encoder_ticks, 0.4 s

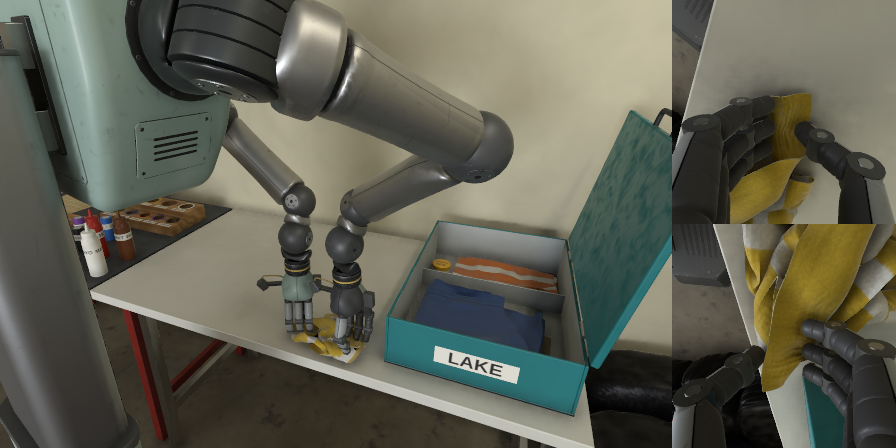R joints 66 30 -116 100 -58 -30 149, 373 -160 50, 2 -7 -100, 98 17 1, 32, tips 0 -26 145, 23 24 147, 0 24 147, -23 24 146. L joints 65 5 -121 81 -53 -19 25, 381 -2 18, -1 -2 -100, 78 62 -2, 17, tips 0 19 145, 23 -17 146, 0 -16 147, -23 -17 147. Torso joints 919. Base. Camera -212 -578 648, 72 56 -41, 61 -79 -1
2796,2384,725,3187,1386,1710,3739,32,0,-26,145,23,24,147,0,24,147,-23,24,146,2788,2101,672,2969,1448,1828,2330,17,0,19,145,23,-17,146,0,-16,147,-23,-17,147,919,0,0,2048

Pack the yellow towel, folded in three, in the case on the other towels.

2796,2384,725,3187,1386,1710,3739,19,0,-20,145,23,16,147,0,16,147,-23,17,146,2784,2102,671,2963,1453,1835,2323,2,0,13,145,23,-9,146,0,-7,147,-23,-9,147,918,0,0,2048
